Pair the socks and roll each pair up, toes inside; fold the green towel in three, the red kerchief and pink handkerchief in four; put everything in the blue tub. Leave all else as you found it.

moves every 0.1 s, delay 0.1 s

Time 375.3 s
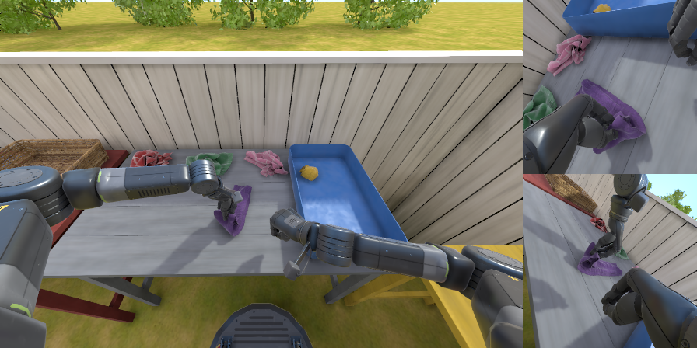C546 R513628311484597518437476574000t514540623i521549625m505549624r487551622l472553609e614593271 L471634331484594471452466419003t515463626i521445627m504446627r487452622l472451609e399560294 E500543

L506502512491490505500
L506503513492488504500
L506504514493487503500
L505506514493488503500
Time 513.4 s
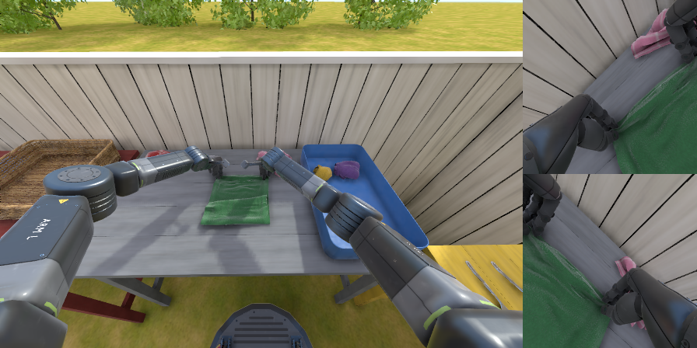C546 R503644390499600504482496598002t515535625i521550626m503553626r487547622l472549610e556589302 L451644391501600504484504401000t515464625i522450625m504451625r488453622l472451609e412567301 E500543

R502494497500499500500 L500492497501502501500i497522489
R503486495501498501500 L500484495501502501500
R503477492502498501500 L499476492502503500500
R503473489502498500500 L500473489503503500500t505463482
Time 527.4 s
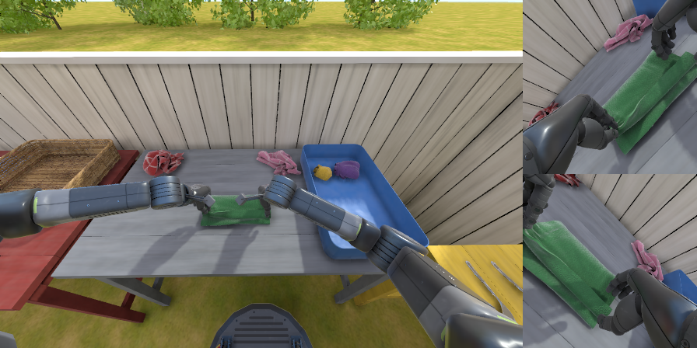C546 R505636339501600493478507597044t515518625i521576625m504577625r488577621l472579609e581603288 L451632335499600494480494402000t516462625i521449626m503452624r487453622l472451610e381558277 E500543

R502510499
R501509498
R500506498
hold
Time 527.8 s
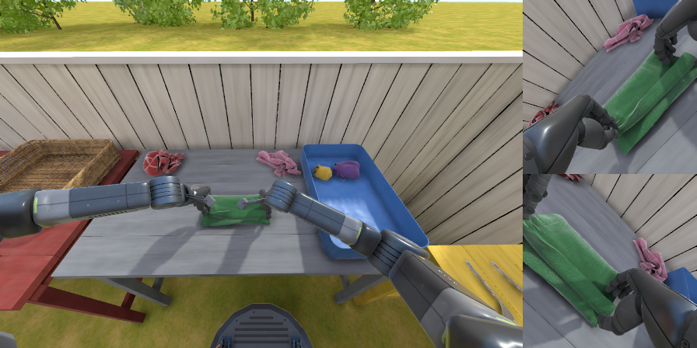C546 R506640339501600493478507597044t515518625i521576625m504577625r488577621l472579609e582605286 L451632335499600494480494402000t516462625i521449626m503452624r487453622l472451610e381558277 E500543

R501500499
hold
R501499499
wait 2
Rt500505500i500495500m500495500r500495500l500494500
R502499498
Rt500505500i500495500m500495500r500495500l500495500
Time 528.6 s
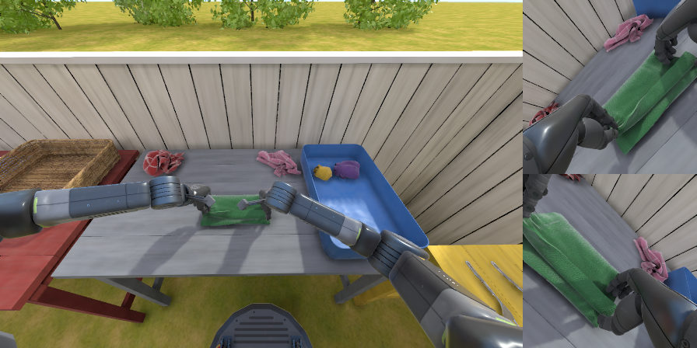C546 R506641339501600493478507597042t515518625i521576625m504576625r488576621l472578609e582605286 L451632335499600494480494402000t516462625i521449626m503452624r487453622l472451610e381558277 E500543

R501499498t500504500i500495500m500495500r500495500l500495500
R501499498t500504500i500495500m500495500r500495500l500495500
Rt500504500i500495500m500495500r500495500l500495500
R501499498t500505500i500494500m500495500r500495500l500495500
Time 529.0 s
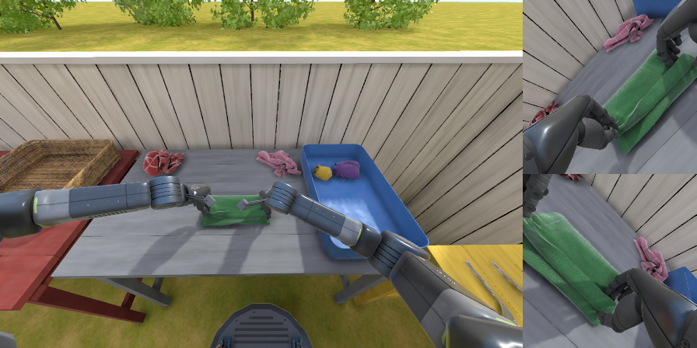C546 R506641339501600493478507597030t515524625i521569626m504569625r488569621l472570609e582605286 L451632335499600494480494402000t516462625i521449626m503452624r487453622l472451610e381558277 E500543

R501499498t500505500i500494500m500495500r500495500l500495500
R501499497t500505500i500494500m500495500r500495500l500495500
Rt500505500i500494500m500495500r500495500l500495500
R501499498t499505500i500494500m500495500r500495500l500495500
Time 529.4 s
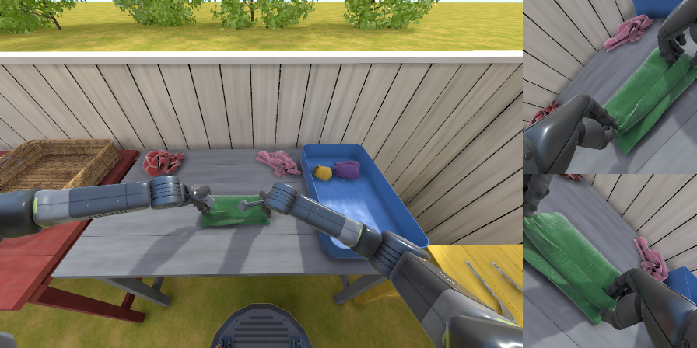C546 R506641338501600493478507597018t516530625i521562626m504563625r488563621l472564609e582605285 L451632335499600494480494402000t516462625i521449626m503452624r487453622l472451610e381558277 E500543

R501499498t499505500i500494500m500495500r500495500l500495500
R501498498t500505500i500494500m500495500r500495500l500495500
R501498498t500506500i500494500m500495500r500495500l500495500
R500498498t500506500i500493499m500495500r500495500l501495500
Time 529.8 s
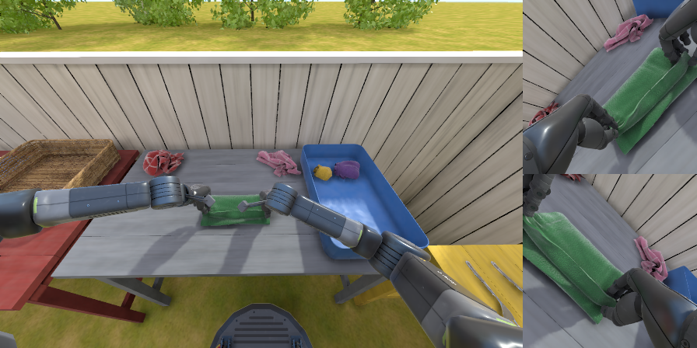C546 R506641337501600493478507597006t515535625i521555626m504557625r488557622l472558609e582606285 L451632335499600494480494402000t516462625i521449626m503452624r487453622l472451610e381558277 E500543

Rt500506500i500493498m500495500r500495500l501495500
R500499498t500509499m500494500r500495500l500495500
Rt500505499i500496499m500494500r500495500l500496500
Rt501513496i499492497m500497498r500496500l500497500
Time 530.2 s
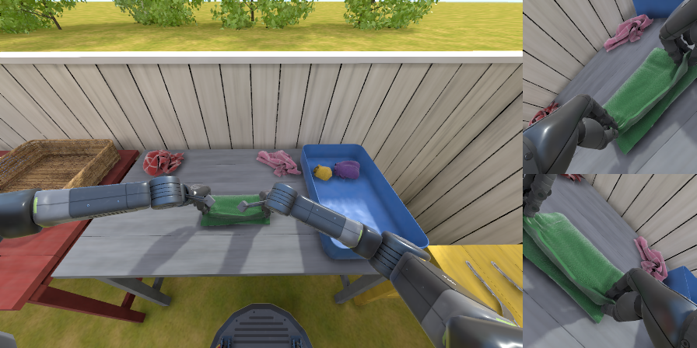C546 R506640337501600493478507597000t515537626i522552626m504551626r488551622l472552609e582606285 L451632335499600494480494402000t516462625i521449626m503452624r487453622l472451610e381558277 E500543

Rt503527490i498484494m501494496
Rt505539481i497478490m501491494
Rt505540479i496477489m501490494
Rt505540479m501489494
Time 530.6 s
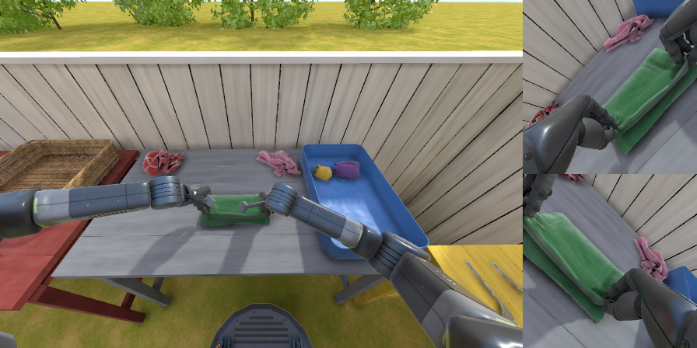C546 R506640337501600493478507597000t515539626i523551626m504551626r488547622l472549609e582606285 L451632335499600494480494402000t516462625i521449626m503452624r487453622l472451610e381558277 E500543

hold
Ri496477489
hold
R501498499 L501498499
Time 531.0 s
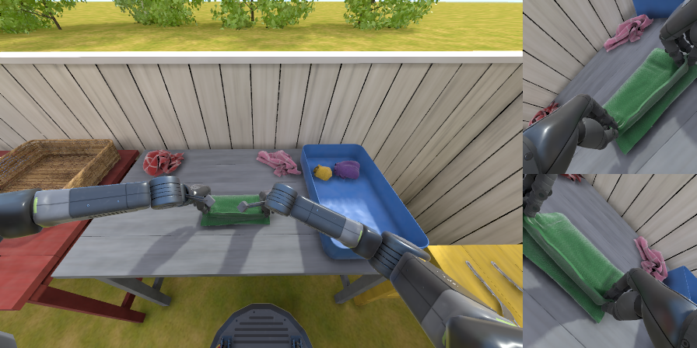C546 R506640337501600493478507597000t515540625i522551626m506551626r488547622l472549609e582606285 L451632335499600494480494402000t516462625i521449626m503452624r487453622l472451610e381558277 E500543

R501493500501500500500 L501495500
R501487502502500500500 L501492502502500500500
R501480504503501500500e501491507 L501488505504500500500
R501476507504501501500 L501486508504500500500
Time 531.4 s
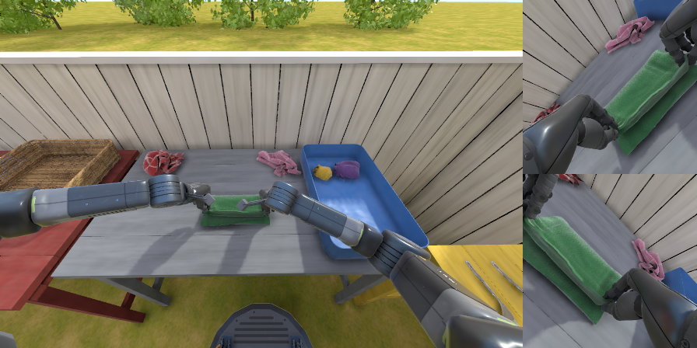C546 R506637338501600495478505598000t515540625i522551626m506551626r488547622l472549609e582605286 L451630336499600495480495402000t516462625i521449626m503452624r487453622l472451610e381558277 E500543

R501474510505500501500 L501484512504500500500
R501476513504500501500 L501485515503500500500
R501477517503500500500 L501485517503500499500
R501479519502500500500 L501487519503500499500
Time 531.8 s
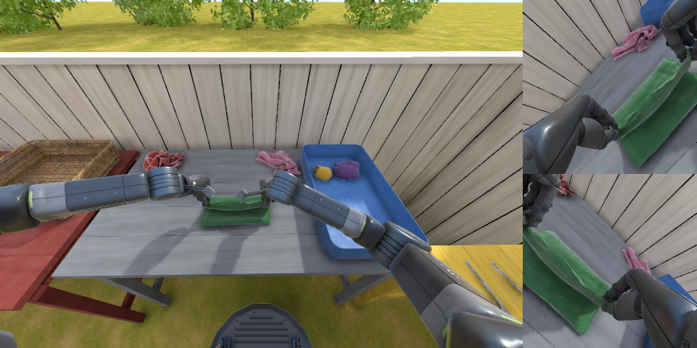C546 R506627343500600501479499598000t515540625i522551626m506551626r488547622l472549609e582601289 L451624342499600501480500402000t516462625i521448626m503452624r487453622l472451610e381556277 E500543

R500481520502500501500 L501488520
R500483519503500501500 L500488520503500500500e505494507
R501489511505500501500 L501492511506500499500e500496501
R502497500508500502500 L501499500508500499500e495504494
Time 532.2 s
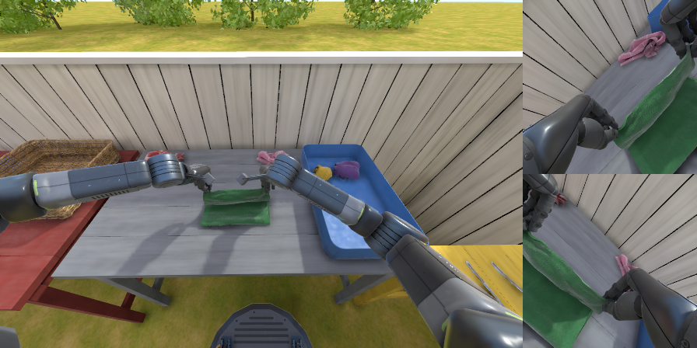C546 R505620351499600504479496598000t515540625i522551626m506551626r488547622l472549609e580597293 L451619351501600505480505402000t516462625i521448626m503452624r487453622l472451610e383554279 E500543

R502506487510500502500 L500507487509500498500
R501512478510500502500 L500512479509500498500
R501516475509500502500 L500516476509500498500
R501517476508500502500 L500517478509500498500
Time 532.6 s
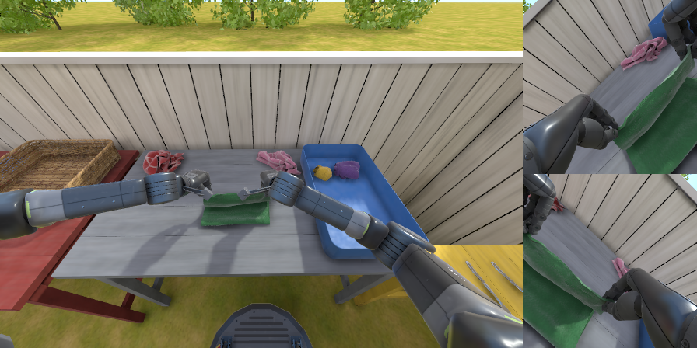C546 R506622348497599516479484596000t515539625i522551626m506551626r488547622l472549609e584601289 L451622347503599515480516403000t516462625i522448626m503452624r487453622l472451610e380558275 E500543

R501520478508500502500e511514481 L501519478509500498500
R501520479508500502500 L501519480508500499500
R501521480508500502500 L500521481508500499500
R501521482507500502500 L501521483507500498500
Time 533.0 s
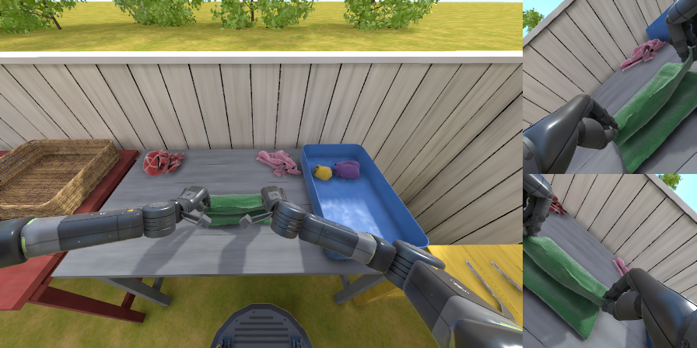C546 R506631338494595529480470593000t515539625i522551626m506551626r488547622l472549609e589607280 L451631338505596529481529406000t516461625i522448626m503452624r487453622l472451610e377566268 E500543

R501519486506500501500 L501518486506500498500e499512492
R501514490504500501500 L501512491505500499500
R501507495502500500500 L501506496
R501502498501500500500
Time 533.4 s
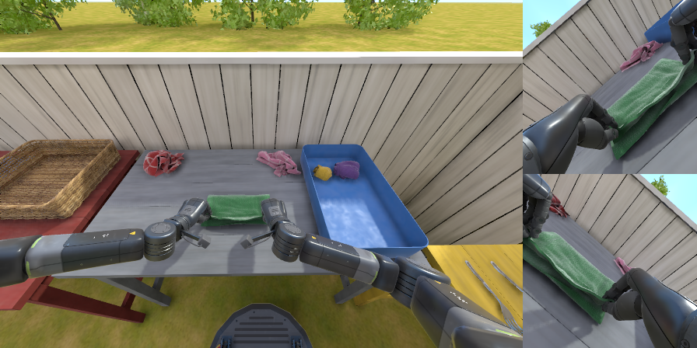C546 R506639333492593536481463591000t515539625i522551626m506551626r488547622l472549609e591612273 L451638333507593537482537409000t516461625i522448626m503452624r487453622l472451610e376571265 E500543

hold
hold
R501499499t505538480i496478489 L500499498t504465482m501508496
R502498497t503525488i498489495m498498497r499507501l498507501 L500498496t502478489i498512495m501499499r500493501l499494501
R502497496t501499497i499509500m498515500r499521502l498516502 L500497495t500502498i500491501m500489501r499483501l498482501
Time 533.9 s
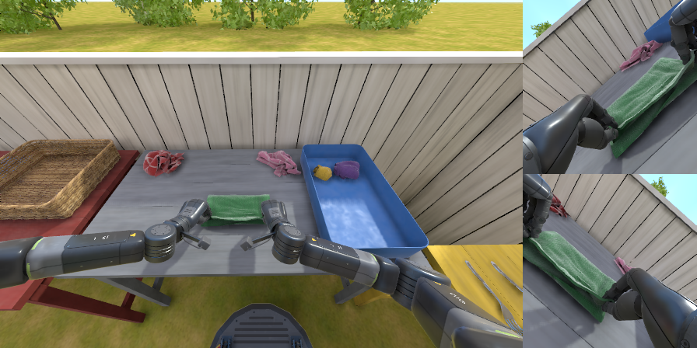C546 R506639333492593537480462591000t515540625i522551626m506551626r488547622l472549609e591612272 L451638333507593537482537409000t516461625i522448626m503452624r487452622l472451610e376572264 E500543

R502497496t500479499i499521500m498527501r499530502l499526500 L500497496t499520500i500480500m501474502r499477501l499475500
R502498496t501475500i499521500m500523500r500520500l501520499 L500497496t499524501i500476499m501474501r500478500l501477499
R502498496t500477500i499518498r501508498l501511499 L500498496m501482500r501487499
R501497496t500491500i499508499r501504498l502507499 L500498496t500508500i500492499m501494499r501493499l501494499
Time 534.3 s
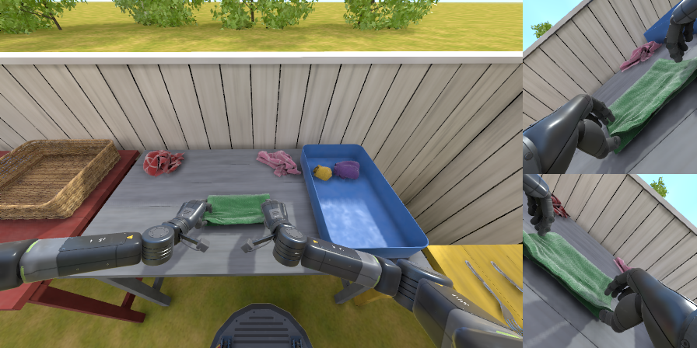C546 R506638331492593537481462591037t515521625i522571626m504575626r487574623l471574610e592613272 L451638331507593537482537409037t515479625i521428626m504426626r486428623l472425610e375571263 E500543

R501497496t500499500r501503499 L500497496
R501498496 L500497496
R502498496 L500497496
R502498496 L500497496
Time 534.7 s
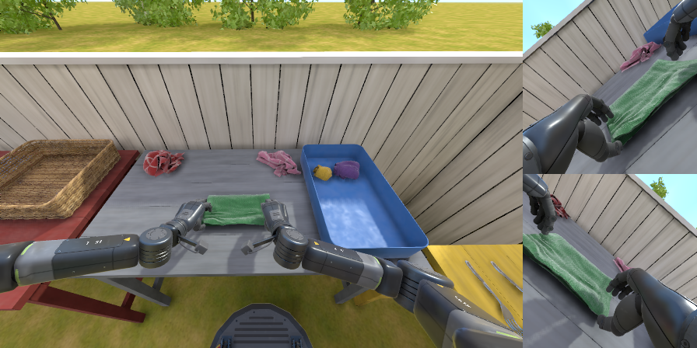C546 R506637330492593537480462591045t515517624i521577625m504577625r488577622l473579609e592613271 L451637330507593537482537409045t515483624i521423625m504424625r487424622l472422609e375571262 E500543

R502498496 L500497496
R502498496 L500498496
R502497496 L500498496
R501497496 L500497496
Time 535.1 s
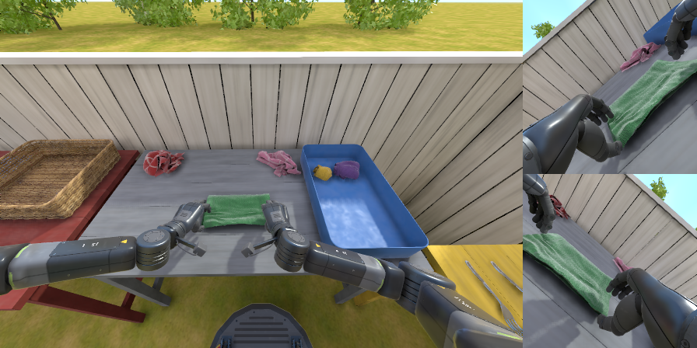C546 R507636328492593537481462591044t515517624i521577625m504577625r488577622l473579609e592613270 L450636328507593537482537409045t515483624i521423625m504424625r487424622l472422609e374571261 E500543

R501498496 L500497497
L500498498
R501499499
hold
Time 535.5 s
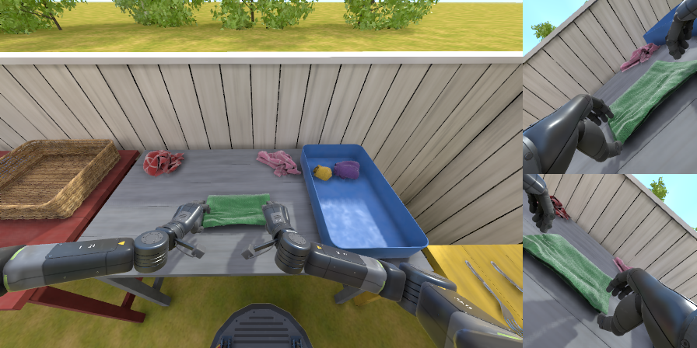C546 R507636327492593537480462591044t515517624i521577625m504577625r488577622l473579609e593613270 L450636327507593537482537409045t515483624i521423625m504424625r487424622l472422609e374570260 E500543

hold
R499501501498500500500t500504500i500496500m500496500r500496500l500496500 L503501500498500501500t500496500i500504500m500504500r500504500l500503500
R497503502496500499500t500508499i500497500m500499500e496497508 L505504500496500501500t501492499m500501500
R496505504493499499500t500502500i500499500m500499500r500498500l500498500 L506506501493500501500t500497500i500502500m500501500r500502500
R496508505490499498500t500503500i500499500m500499500r500499500l500499500 L506509502491500502500t500496499i500502499m500501500r500501500
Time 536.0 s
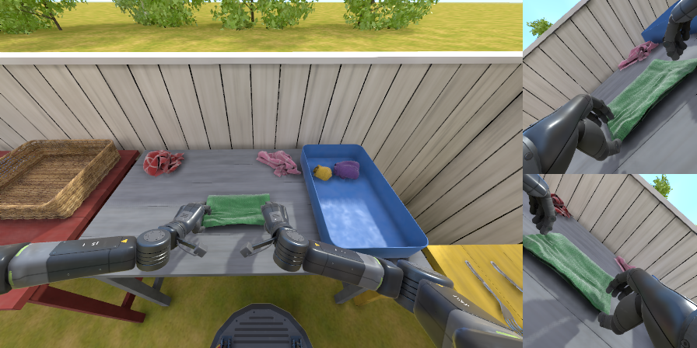C546 R506637327493594533480466592037t515522624i521574625m504575625r488573622l473575609e592613271 L451637327506594533482534408037t515478624i521427625m504426625r487427622l472424609e374571262 E500543

R495510506490500498500t501510498i500494499m500496499 L505510503490500503500t501489498i500507499m500504500
R496510507491500498500t499500500i500499500m499500500 L503510504490500502500t500501500i500501500m500499500
R497509508491500498500t500506499i500496500m500498500 L502509506491500502500t500495500i500503500m500501500
R498507509492500499500t499494501i500502501m500500501 L503507507492501502500t499507501i500497500
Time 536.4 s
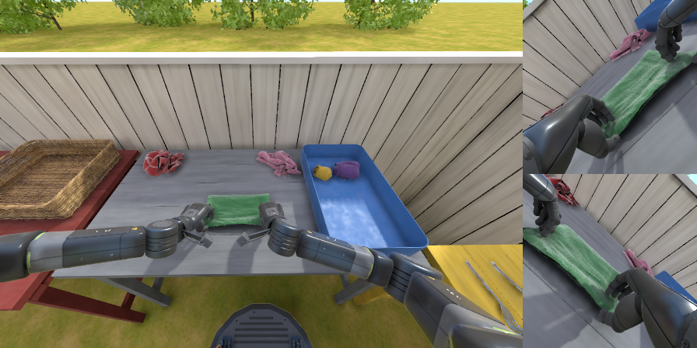C546 R504641330496598519479480596031t515526623i521571625m504573625r488573622l473575609e588612275 L452642328504598519481520404030t516474623i521430625m504427625r487427622l472425609e377570267 E500543

R498504508494500499500 L502504507494500501500
R499501507497500499500 L502500506497500501500i500497501
L501499503
R501500501499500500500 Li500498501
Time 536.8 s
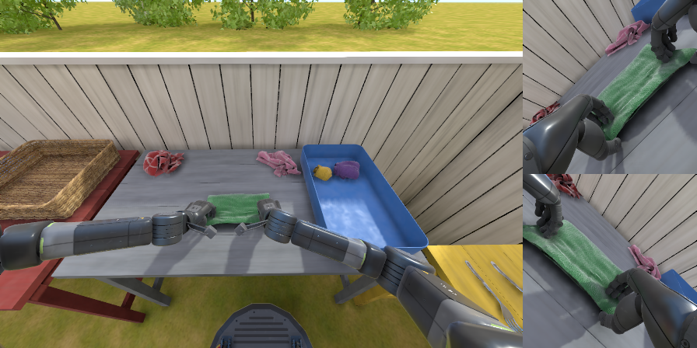C546 R503643333498599512478488597035t515522624i521571626m504572625r488573622l473575609e585611279 L453643330502599512480512403035t515478624i521429625m504428625r487427622l472425609e379570271 E500543

Lm499500501
Ri501502500 L501500500i500498500
Rt500502500i500497500m500497500r500497500l500497500 Lt500498500i500503500m500502500r500503500l501503500
R501501500503500501500t500505500i500495500m500495500r500495500l500495500 L501500501502500499500t500496500i500505500m500505500r500506500l501505500
R501502500505500502500r500495500l500495500 L501501500504500498500i500505500m500505500l500505500e498501497
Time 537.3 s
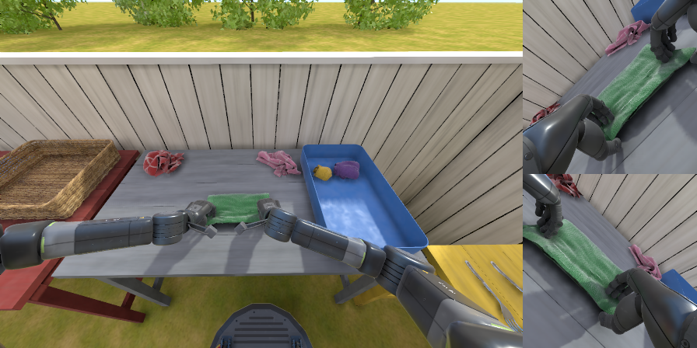C546 R503643333498599512478488597035t515522624i521571625m504572625r488573622l473574609e585611279 L453643330502599512480512403035t515479624i521429625m504428625r487428622l472425609e379570271 E500543

R501502499507500502500t500504500i500494500m500495500r500495500l500495500 L500501499506500498500t500497500i500506500m500505500r500506500l500505500
R501500499507500501500t500504500i500494500m500495500r500494500l500495500 L500500499507500499500t500497501i500506500m500505500r500506500l500505500
R501500499508500501500i500494500m500495500r500495500l500495500 L500500498508500499500i500506500m500505500r500506500l500505500
R501500499508500502500t500504500i500493499m500495500r500494500l500495500 L501499499508500498500t500496500i500506500m500505500r500506500l500505500
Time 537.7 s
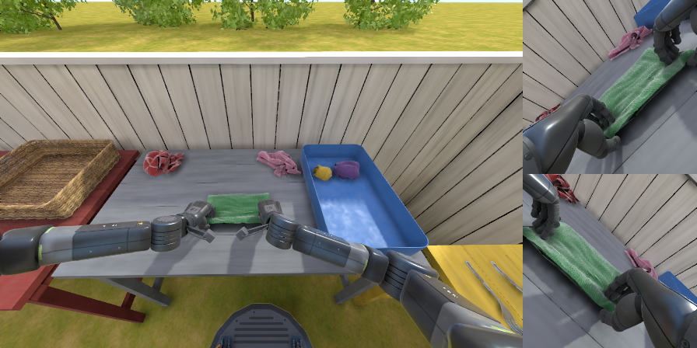C546 R503643333495598520479479595023t515527624i521565626m504566625r488566622l472568609e586612276 L453643331504598520480521404025t515475624i521435626m504434625r487435622l472432609e378571269 E500543

R501500499508500502500t500504500i500493499m500495500r500494500l500495500 L501499499508500498500t500494500i500507500m500506500r500506500l500505500
R501500499507500502500t500504500i500493500m500495500r500494500l500495500 L501500499507500498500t500493500i500507500m500506500r500506500l500505500
R500500499507500502500t500504500i500495500m500494500r500494500l500495500e504502495 L501500499507500498500i500507500m500506500r500506500l500505500
R500500499508500502500t500505500i500494500m500494500r500494500l500495500 L501500500508500498500t499493499i500508499m500507499r500506499l500505500
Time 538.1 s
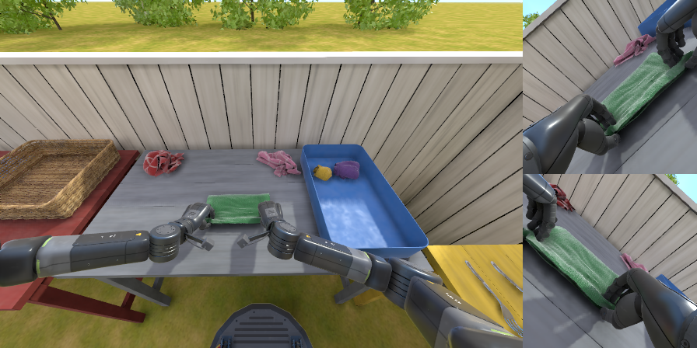C546 R503643334493595531479468592014t515531624i521559626m504561626r488558622l472562609e588614273 L453643331507595531481532407014t516470625i521442626m504439626r487443622l472438609e378574266 E500543

R500500499508500502500t500506500i500492499m500494499r500494500l500495500 L501500500508500499500t499493499i500508498m500507499r500507499l500505500
R501501499508500502500t500507500m500493499r500494500l500495500 L500500500508500499500t499492499i500508498m500507499r500506499l500505500
R501501500508500502500t500508499i500492498m500493499r500494499l500495500 L500501500508500498500t499497499m500506499r501505500l500505500
R501502500507500501500t500504499m500493499l500495500 L500501500507500498500m500507499l500506500
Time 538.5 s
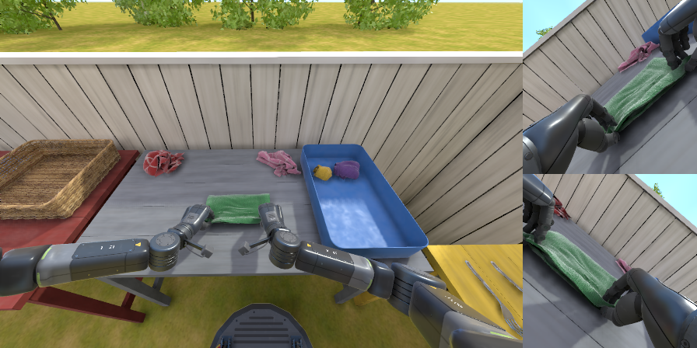C546 R503643334490590542481457588007t515533626i521554627m504556626r488551622l472555609e589615270 L453643332509590542482543411006t516467625i521447626m504445626r487450622l472444609e377577263 E500543

R501502501505500501500i499496499m500493499l500495500 L500501500505500499500i499502499m500507499l500505500
R501502501503500501500t500512497i499493498m500496498r500499500 Lt500487497i499506498m501503498
R501502501t502525491i498487495m501493496 Lt502474491i498512495m501506496l501502500
Rt504537484i498480491m501490494 Lt504463483i498519491m501509493
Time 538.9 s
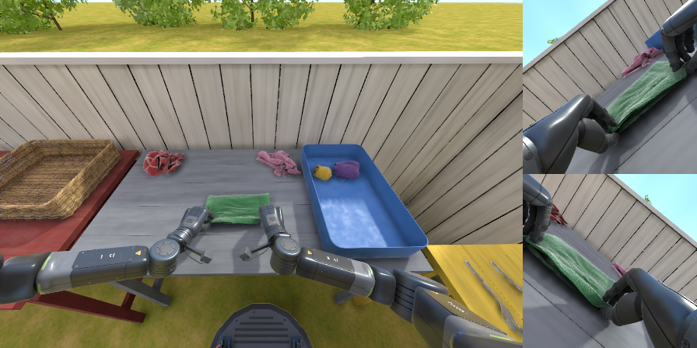C546 R503643334489586549481450584005t515533626i521553626m503552627r488547621l472550609e590616268 L453643332511587549482550415005t516468625i521448626m503448627r488452622l472450609e377579262 E500543

Rt504539480i497478489m501488493 Lt504461481i498521490m501511494
Rt504537481
hold
Li497522490
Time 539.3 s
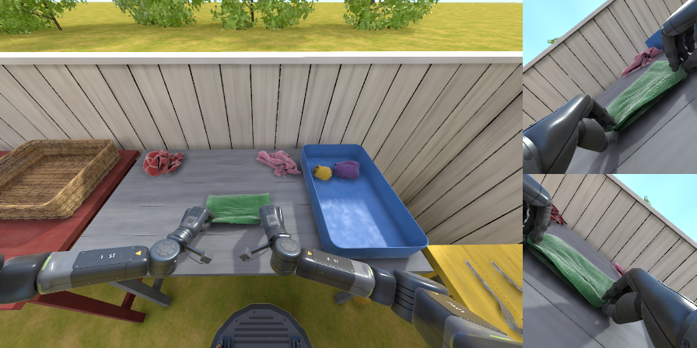C546 R503643334489586549481449584000t515538625i522553626m503552626r488547621l472549609e590616268 L453643332511587548482550415002t516465625i521448626m503448626r488452622l473451609e377579262 E500543

Lm501512494
R500498500i496477490 L501497501
R500495500 L501494501t504462481
R500491501 L501491501t504461481
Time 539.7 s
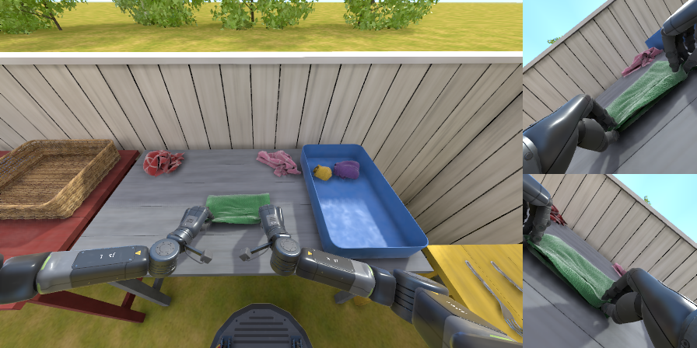C546 R503642334489586549481450584000t515538624i522553626m502552626r488547621l472549609e590616267 L453642332510587548482549415002t516465625i522449626m503448626r488452622l473451609e377579262 E500543

R501489502 L501488501
R501486502 L501486502i497522489e498492502
R501486502 L501486502e498492502
R501491501 L501491501e499495501
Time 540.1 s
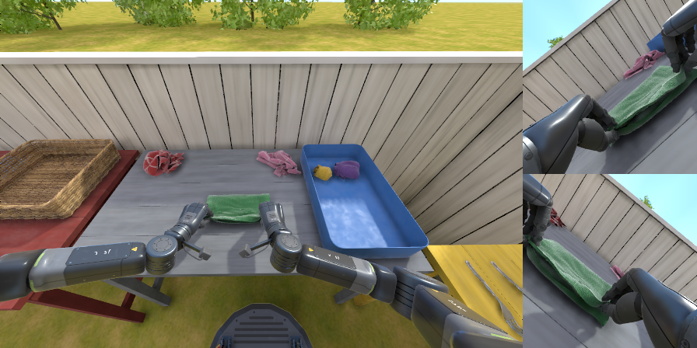C546 R503639334489586549482450584000t515538625i522552626m502552626r488547621l472549609e590615269 L453638332510587548482549415002t516465625i522449626m503448626r488452622l473451609e376577262 E500543

R501496500 Lm502512494
hold
hold
hold
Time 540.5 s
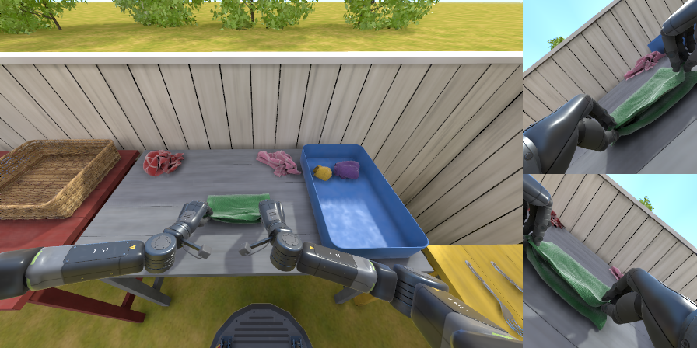C546 R503636335489586549481450584000t515538625i522552626m502552626r488547621l472549609e590615269 L453637332510587548482549415002t516464625i521448626m505448626r488452622l473451609e376575262 E500543

R501499499t504535483i497479491m502491495r500501500l500501500 L501496501
R501499497t502519492i499492496m502501498r499509501l497508501 L501494502
R502499496t500493499i499512500m502511499r499522501l498521501 L500493502
R502499496t499479500i499522500m501523500r499526501l500524500 L500494502
R502498496t500477500i499523499m501521500r501518499l503517500 L501494502
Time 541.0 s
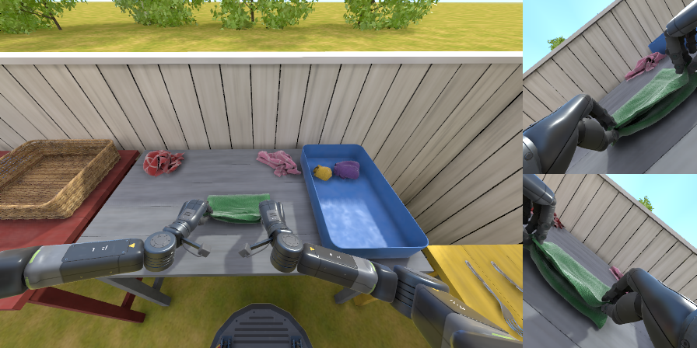C546 R503636334489586549481450584002t515538624i522554627m504555625r487556622l470557610e590615269 L453635333510587548482549415002t516464625i521448626m505448626r488452622l473451609e376575262 E500543

R501498496i499517498m500515500r501509499l501510499 L501494502
R501498496t500494500i500507499m500505500r501505499l501506499 L501493502
R501498496i500501500 L501493502
R502499496t500501500 L501493501
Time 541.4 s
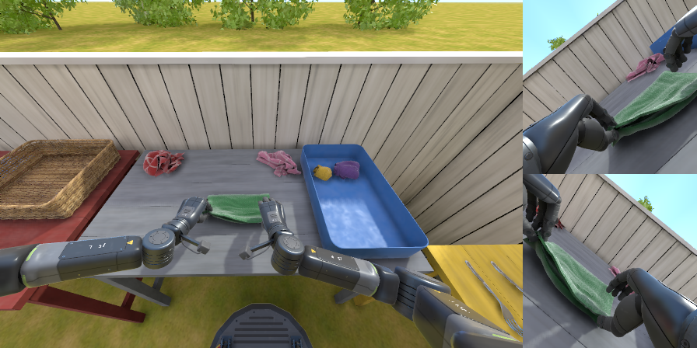C546 R504636332489586549481450584046t515516624i521577625m504577625r488575622l471576610e591615268 L453633334510587548483549415002t516464625i521448626m505448626r488452622l473451609e376574262 E500543

R502499496t500501500e502498501 L501494501
R501499496 L501494502
R501498496 L501493502
R502498496 L501493502
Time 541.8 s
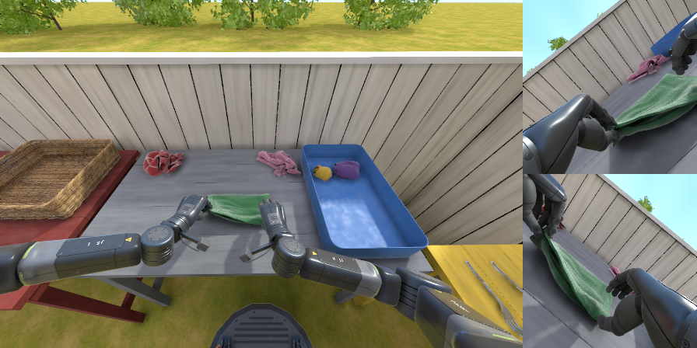C546 R504636331489586549481450584045t515517624i521576626m504576625r488577621l472578609e591615268 L453630335510587548482549415002t516464625i521448626m505448626r488452622l473451609e375573262 E500543

R502498496 L501493502
R502499496 L500494502
R502499497 L500494502
R501499498
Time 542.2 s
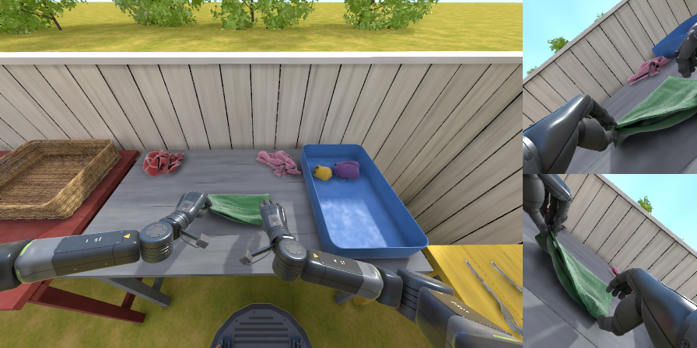C546 R504635329489586549481450584044t515517624i521576626m504576625r488577621l472578609e592615267 L453628336510587548482549415002t516464625i521448626m505448626r488452622l473451609e375572262 E500543

L501498500
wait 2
Rl500501500 L501499500
R497499499500498500500t500494500i500506500m500506500r500506500l501505500 L501497500500501500500
R493499499500496500500t500489500i500512500m500511500r500511500l500512500 L501495501499503501500
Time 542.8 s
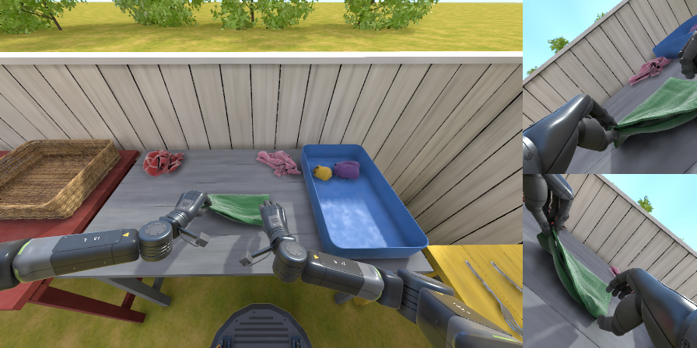C546 R504635329489586549481450584044t515517624i521576626m504576625r488577621l472578609e592615267 L453627336510587548482549415002t516464625i521448626m505448626r488452622l473451609e375571262 E500543

R488499499500495500500t500488500i500512500m500512500r500512500 L500492502499505501500
R485500499500493500500l500506499 L500491503498506501500
R483500500500492499500l501502499 L500491503498507501500
R482500500500492500500 L500491502498508501500
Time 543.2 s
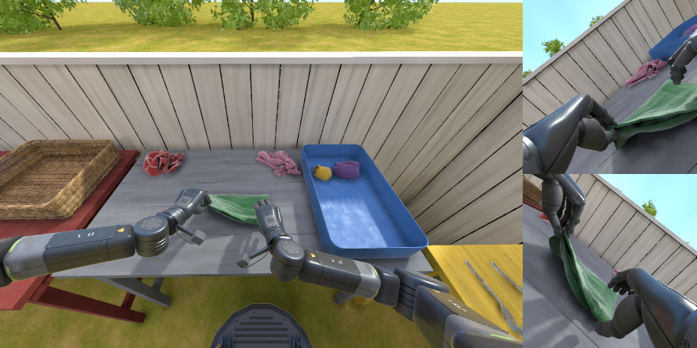C546 R499635328485587548475450583068t515505625i521588626m504588625r488589621l472590609e590615269 L453625337512588546477548415002t516464625i521448626m505448626r488453622l473451609e374569261 E500543

R482500500500493500500e492498510 L500491502498506500500
R483501501500494500500l499503499e492498510 L501492502498504500500
R484502502500495500500e491499508 L501493502499503501500
R484504502500495500500e491499506 L501493501499504501500
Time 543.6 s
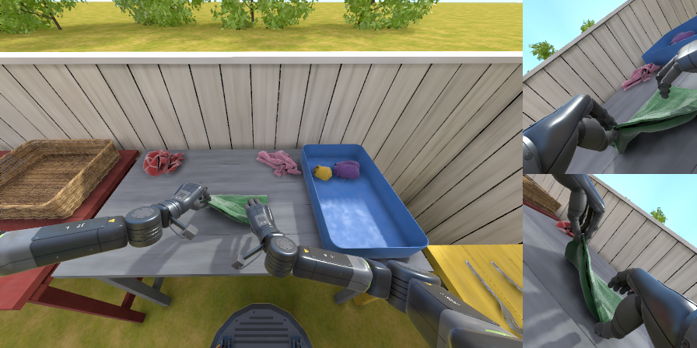C546 R491635328481587546466450580070t515504624i521589626m504589625r488590621l473588609e587614272 L453621338516589542469545416002t516464625i521448626m505448626r488453622l473451609e372565260 E500543

R484504503500495501500 L501494501499504501500
R484504504500495501500 L501494501499503500500
R487504503500495500500 L502496500499502500500
R491502502500496500500 L502497500499502500500
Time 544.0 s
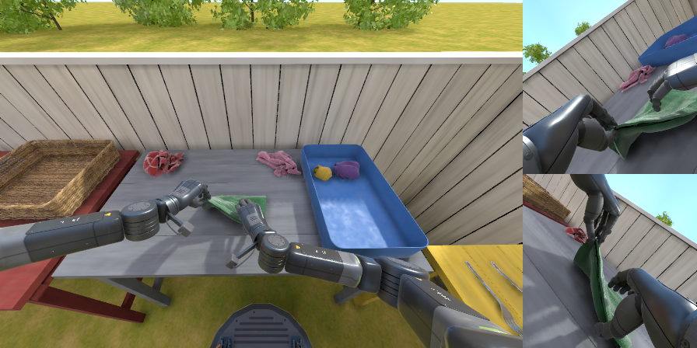C546 R484638330478587545461450577070t515504624i521589626m504589625r488590621l473589609e583614275 L453619338517590540464544417002t516464625i521448626m505448626r488453622l473451609e372562260 E500543

R497501501
hold
R501499500
hold
R500499500t500497500i500503500m500503500r500503500l499505498
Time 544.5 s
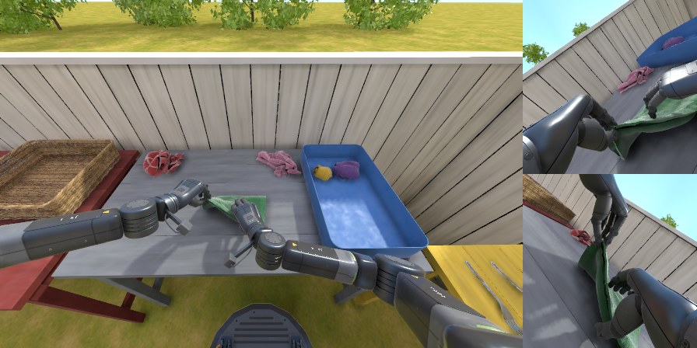C546 R482639330476587544458450576070t515504624i521589626m504589625r488590621l473589609e582614276 L454619338518590539463543418002t517464625i521448626m505448626r488453622l473451609e372562260 E500543

R498499500501501500500
R495498501501502501500
R491498502502503501500
R488498503503503501500
